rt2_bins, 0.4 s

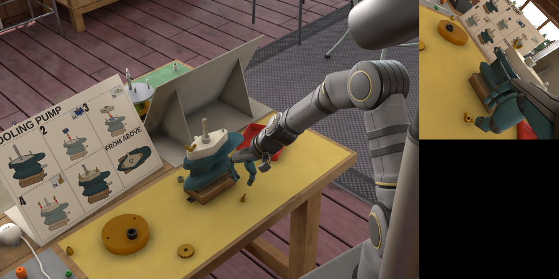R 530 40 81, -1 1 -100, 89 46 -1, 27, tips 13 20 105, 17 59 105, 3 59 105. Base. Camera -360 601 1013, 71 -37 -60, -51 -86 -6

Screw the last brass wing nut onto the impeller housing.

0 128 127 125 128 128 128 170 128 128 128 128 128 128 128 128 128 128 128 128
